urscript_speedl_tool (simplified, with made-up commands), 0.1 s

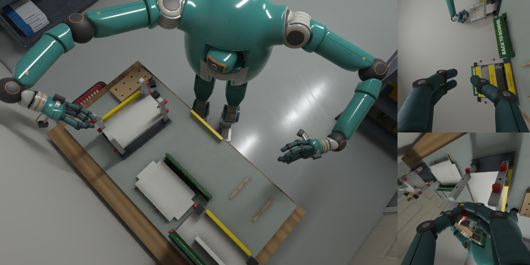R -353 836 335, 70 70 -13, -34 49 81, 6, tips 0 -13 145, 12 8 145, -12 13 147. L 310 894 240, -93 -24 -29, -14 94 -32, 24, tips 0 21 146, 12 -20 147, -12 -20 147. Base. Camera 1092, 1 94 34, 100 -1 0

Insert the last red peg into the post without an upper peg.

right: speedl(in_tool([0.123, -0.071, 0.055, -0.11, 0.41, -1.30]), a=5)
right: rq_move(255)
right: set_thumb([0.000, 0.000, 0.000])
right: set_index([0.000, 0.000, 0.000])
right: set_middle([0.000, 0.011, 0.003])
left: speedl(in_tool([0.000, 0.000, 0.000, 0.00, 0.00, 0.00]), a=5)
left: rq_move(207)
left: set_thumb([0.000, 0.000, 0.000])
left: set_index([0.000, 0.000, 0.000])
left: set_middle([0.000, 0.000, 0.000])
set_base([0.000, 0.000, 0.00])
